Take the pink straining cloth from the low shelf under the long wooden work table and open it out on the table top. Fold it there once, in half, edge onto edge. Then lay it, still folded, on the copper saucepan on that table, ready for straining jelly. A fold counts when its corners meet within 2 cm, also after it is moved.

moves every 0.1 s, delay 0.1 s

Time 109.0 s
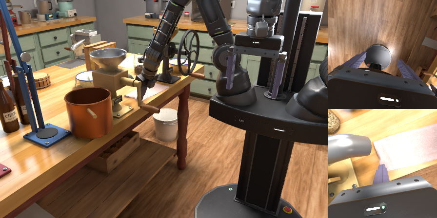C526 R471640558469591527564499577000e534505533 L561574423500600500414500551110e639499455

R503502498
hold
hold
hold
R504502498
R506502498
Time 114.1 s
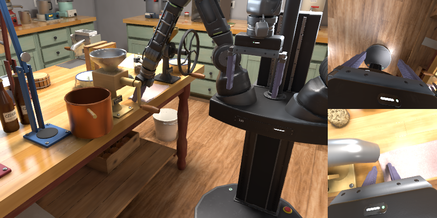C526 R468641560466591523548496588038e533506534 L561574423500600500414500551110e639499455

hold
R501500500
hold
hold
hold
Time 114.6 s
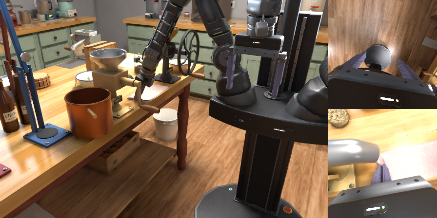C526 R468640561466591524548495588004e533506534 L561574423500600500414500551110e639499455

R500501500
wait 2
R502497500499499500500
R504493501498498500500
R505488503498497500500
R506486504498497500500
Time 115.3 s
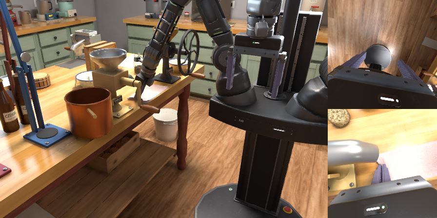C526 R469639561465591522546497589003e536504534 L561574423500600500414500551110e639499455

R507484506498497499500
R510482509499496498500
R511482509499496497500
R510486508499496497500
R506491505500497497500
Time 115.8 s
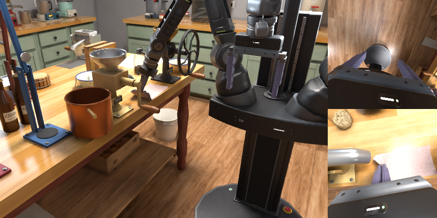C526 R473630565467593517541498591003e548501538 L561574423500600500414500551110e639499455

R503495502
hold
hold
R502499500
R502494503500498500500
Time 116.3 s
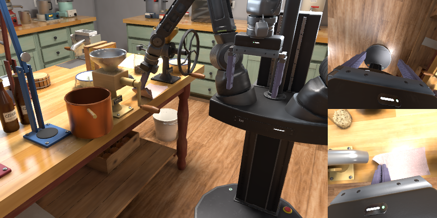C526 R474628566469593517539497592003e549501538 L561574423500600500414500551110e639499455

R502487507500495499500e510499503
R503476514500492496500e518499507
R504467519501489494500e524501512
R502460522501486494500e523502514
R499456522502484494500e517503513
